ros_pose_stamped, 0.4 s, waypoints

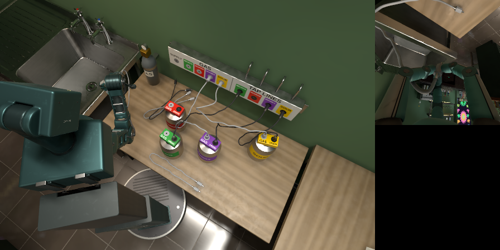R 497 24 319, 24 56 -79, -79 59 18, 12, tips 0 -13 149, 15 9 150, -11 6 149. Base. Camera -214 -284 1293, 40 -6 -91, -19 -98 -2
pose: {position: {x: 0.4971, y: 0.0237, z: 0.3186}, orientation: {x: -0.397, y: 0.860, z: 0.215, w: 0.239}}
gripper: {position: 0.0118}
thumb: {thumb_x: 0.0000, thumb_y: -0.0131, thumb_z: 0.1490}
index: {index_x: 0.0149, index_y: 0.0086, index_z: 0.1497}
middle: {middle_x: -0.0106, middle_y: 0.0061, middle_z: 0.1491}
base: {forward: 0.0000, left: 0.0000, turn_left: 0.000}

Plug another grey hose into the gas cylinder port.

pose: {position: {x: 0.5020, y: 0.0320, z: 0.2990}, orientation: {x: -0.208, y: 0.857, z: 0.405, w: 0.241}}
gripper: {position: 0.0381}
thumb: {thumb_x: 0.0000, thumb_y: 0.0199, thumb_z: 0.1239}
index: {index_x: -0.0251, index_y: -0.0149, index_z: 0.1102}
middle: {middle_x: 0.0289, middle_y: -0.0164, middle_z: 0.1076}
base: {forward: 0.0005, left: 0.0000, turn_left: 0.000}
